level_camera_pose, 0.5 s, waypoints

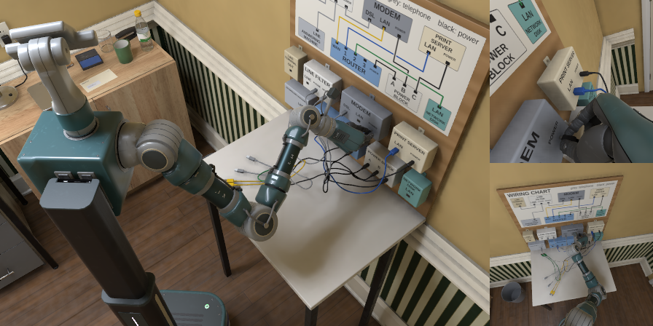R 295 990 936, 64 52 56, 59 14 -80, 0, tips 16 37 124, 16 57 126, 7 45 62, -10 43 56, -22 41 51. Base. Camera 1248, -6 76 65, 100 8 0
R574748484564552556559514420000t500500500i500500500m500500500r500500500l500500500 B500500500

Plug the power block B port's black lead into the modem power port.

R575746485564552556559514420000t507529486i506470485
